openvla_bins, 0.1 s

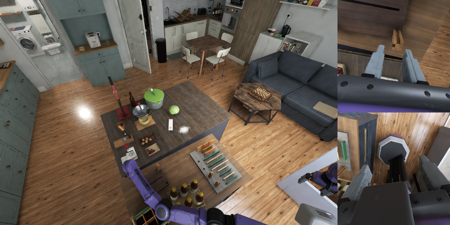R 813 424 801, 3 68 73, 77 45 -45, 94. L -257 501 1102, 3 68 73, -84 41 -35, 36. Base. Camera 1315, -3 -68 -73

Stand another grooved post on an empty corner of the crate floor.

128 128 128 128 128 128 255 145 125 127 128 137 136 115 128 128 128
